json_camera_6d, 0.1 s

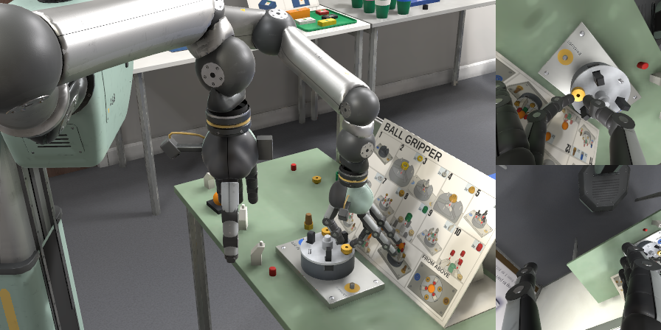R -19 80 935, 4 89 46, 5 -46 88, 126, tips 0 -75 145, 23 74 147, 0 74 147, -23 74 147. L 215 161 1398, 0 87 48, -92 -19 34, 12, tips 0 16 145, 23 -103 129, 0 -14 147, -23 -103 129. Base. Camera 897, -4 -89 -46
{"right": {"position": [-0.019, 0.080, 0.935], "rotation": [-0.998, 0.016, 0.063, 0.048, -0.465, 0.884], "gripper": 0.126, "thumb": [0.000, -0.075, 0.145], "index": [0.023, 0.074, 0.147], "middle": [0.000, 0.074, 0.147], "ring": [-0.023, 0.074, 0.147]}, "left": {"position": [0.215, 0.161, 1.398], "rotation": [-0.391, 0.447, -0.805, -0.921, -0.187, 0.343], "gripper": 0.012, "thumb": [0.000, 0.016, 0.145], "index": [0.023, -0.103, 0.129], "middle": [0.000, -0.014, 0.147], "ring": [-0.023, -0.103, 0.129]}, "base": [0.000, 0.000, 0.000]}

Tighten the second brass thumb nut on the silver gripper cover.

{"right": {"position": [-0.019, 0.080, 0.935], "rotation": [-0.998, 0.015, 0.062, 0.048, -0.465, 0.884], "gripper": 0.126, "thumb": [0.000, -0.075, 0.145], "index": [0.023, 0.074, 0.147], "middle": [0.000, 0.074, 0.147], "ring": [-0.023, 0.074, 0.147]}, "left": {"position": [0.215, 0.162, 1.398], "rotation": [0.079, 0.481, -0.873, -0.997, 0.046, -0.065], "gripper": 0.012, "thumb": [0.000, 0.016, 0.145], "index": [0.023, -0.103, 0.129], "middle": [0.000, -0.014, 0.148], "ring": [-0.023, -0.102, 0.129]}, "base": [0.000, 0.000, 0.000]}
